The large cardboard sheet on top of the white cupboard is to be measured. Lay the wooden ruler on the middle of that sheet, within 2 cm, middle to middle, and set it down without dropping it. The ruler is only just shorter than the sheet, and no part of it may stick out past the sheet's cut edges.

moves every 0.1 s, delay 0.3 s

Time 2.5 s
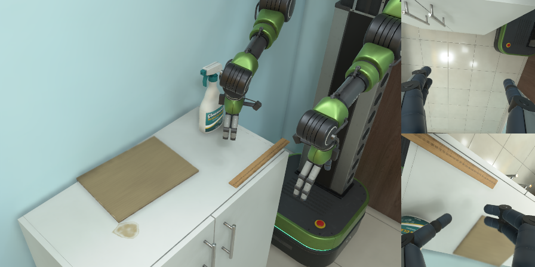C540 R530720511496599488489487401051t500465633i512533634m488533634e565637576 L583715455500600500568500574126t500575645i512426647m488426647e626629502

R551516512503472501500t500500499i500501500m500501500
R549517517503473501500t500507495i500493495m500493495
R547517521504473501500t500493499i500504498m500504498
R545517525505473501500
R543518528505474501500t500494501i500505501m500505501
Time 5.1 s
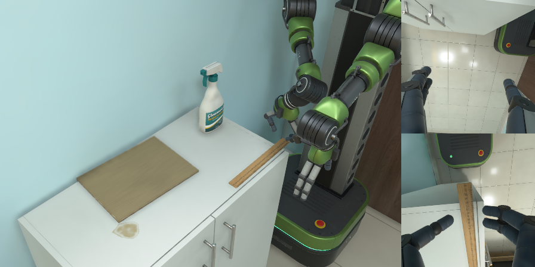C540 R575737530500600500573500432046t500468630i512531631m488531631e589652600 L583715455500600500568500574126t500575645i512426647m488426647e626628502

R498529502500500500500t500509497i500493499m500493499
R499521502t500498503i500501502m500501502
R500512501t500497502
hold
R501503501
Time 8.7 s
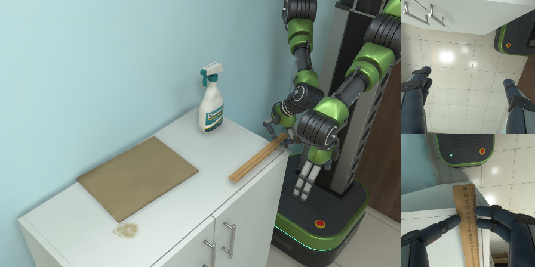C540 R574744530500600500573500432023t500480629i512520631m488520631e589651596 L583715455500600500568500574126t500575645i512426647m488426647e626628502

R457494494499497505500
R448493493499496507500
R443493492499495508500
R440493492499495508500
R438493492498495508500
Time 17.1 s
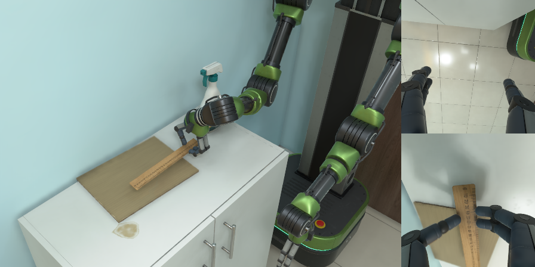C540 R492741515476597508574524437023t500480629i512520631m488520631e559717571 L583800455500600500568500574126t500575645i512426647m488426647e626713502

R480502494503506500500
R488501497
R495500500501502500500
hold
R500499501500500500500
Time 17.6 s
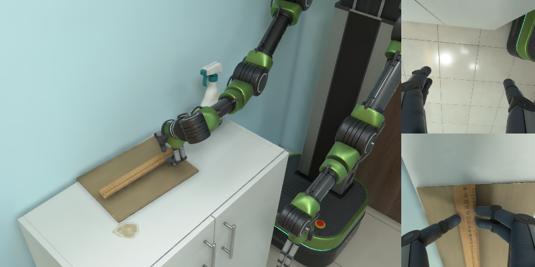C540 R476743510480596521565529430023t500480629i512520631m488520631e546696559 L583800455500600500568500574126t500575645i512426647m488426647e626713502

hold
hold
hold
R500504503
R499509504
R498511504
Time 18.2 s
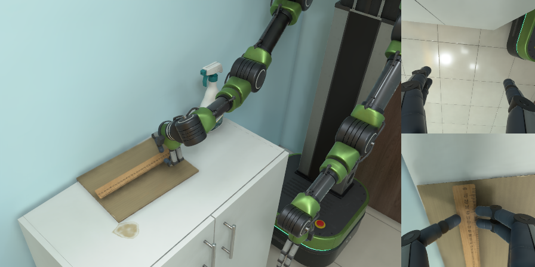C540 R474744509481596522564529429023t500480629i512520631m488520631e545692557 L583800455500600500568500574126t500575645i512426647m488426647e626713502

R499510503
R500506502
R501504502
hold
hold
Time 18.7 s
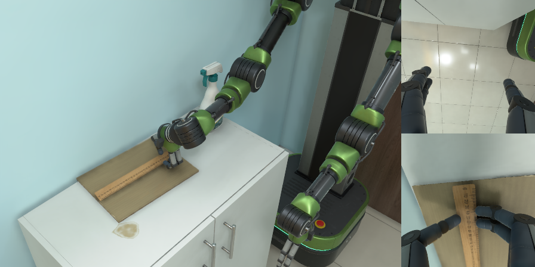C540 R474747510481596522564529429023t500480629i512520631m488520631e544692557 L583800455500600500568500574126t500575645i512426647m488426647e626713502

hold
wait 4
R502499502
hold
hold
hold
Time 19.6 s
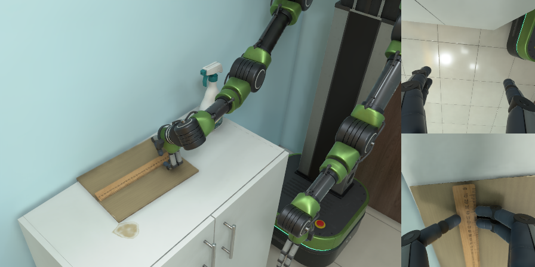C540 R474748510480596521564529429023t500480629i512520631m488520631e544692557 L583800455500600500568500574126t500575645i512426647m488426647e626713502

Rt500510495i500491496m500492497
Rt500503499i500497499m500497499
Rt500499500i500501500m500501500
Rt500498500i500502500m500502500
Rt500496500i500504500m500504500
Rt500495500i500506500m500505500
Rt500494500i500508500m500506500
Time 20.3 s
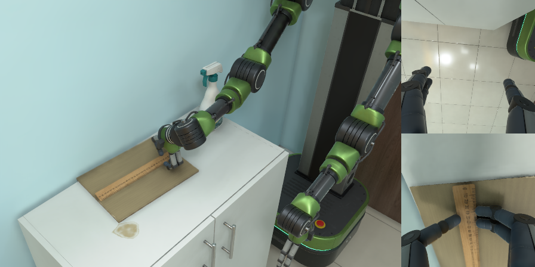C540 R474748510481596521564529429023t500480630i512520631m488520631e545693558 L583800455500600500568500574126t500575645i512426647m488426647e626713502

Ri500507500m500506500
Ri500506500m500505500
Ri500505500m500504500
R501499501i500504500m500503500
R501496501
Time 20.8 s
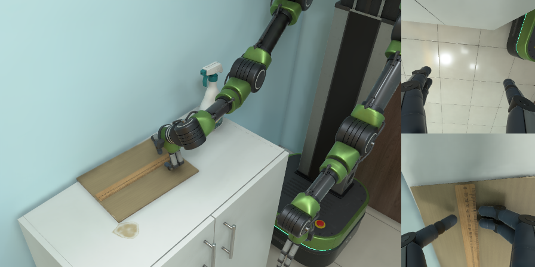C540 R474748510481596521564529429034t500474630i512525631m488525631e544693558 L583800455500600500568500574126t500575645i512426647m488426647e626713502

R501490501i500502500m500502500
R502480500499500501500i500501500m500501500
R504470499498500503500i500498500m500499500
R509461496495500505500i500497500m500498500
R513456493492500508500
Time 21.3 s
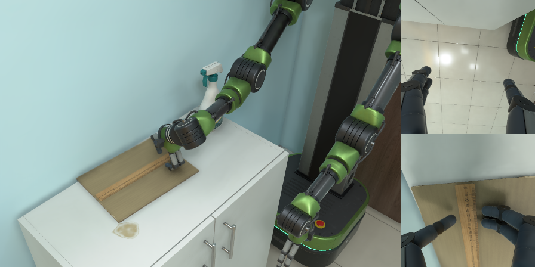C540 R474747510481596521564529429040t500472630i512530630m488529631e544693558 L583800455500600500568500574126t500575645i512426647m488426647e626713502

R517456490489500510500
R519460489488500511500
R518469489489500510500
R514478492491500508500
R509487495
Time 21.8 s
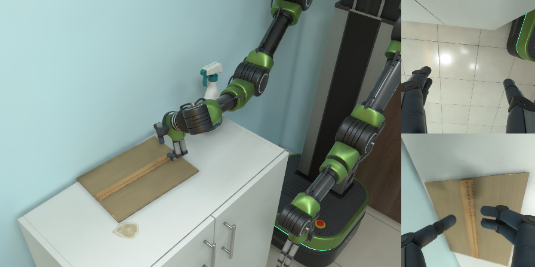C540 R477733507473595514562528427039t500472630i512528630m488528630e548698559 L583800455500600500568500574126t500575645i512426647m488426647e626713502

hold
hold
hold
hold
hold
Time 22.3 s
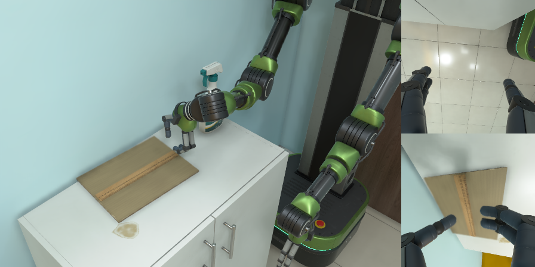C540 R482724503464593504560526424038t500472630i512528630m488527630e553703560 L583800455500600500568500574126t500575645i512426647m488426647e626713502

hold
R499499500
hold
hold
hold
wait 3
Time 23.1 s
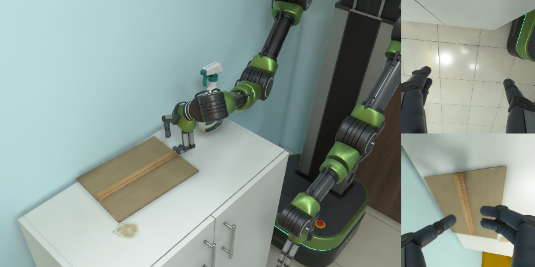C540 R481724503464593504560526424038t500472630i512528630m488527630e553702560 L583800455500600500568500574126t500575645i512426647m488426647e626713502

hold
hold
hold
hold
hold
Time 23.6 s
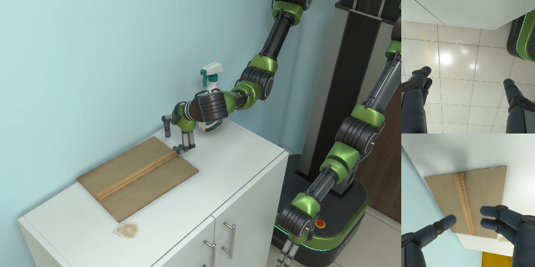C540 R481724503464593504560526424038t500472630i512528630m488527630e553702560 L583800455500600500568500574126t500575645i512426647m488426647e626713502

hold
hold
hold
hold
hold
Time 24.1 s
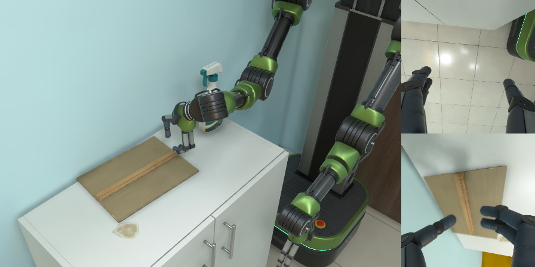C540 R481724503464593504560526424038t500472630i512528630m488527630e553702560 L583800455500600500568500574126t500575645i512426647m488426647e626713502

done
